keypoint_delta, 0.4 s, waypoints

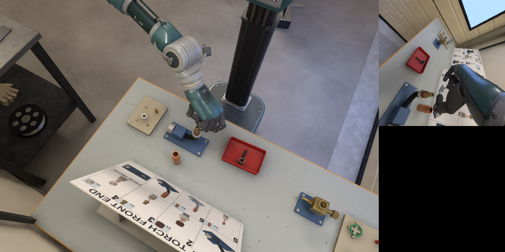R 35 688 317, -19 94 -29, 81 -1 -58, 23, tips 17 20 106, 16 73 108, 7 43 74, -10 40 66, -22 40 59. Camera 863, 0 91 42, 100 1 0

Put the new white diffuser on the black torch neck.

R364553562494502516496503504t499500501m500500500r500500500l501499501
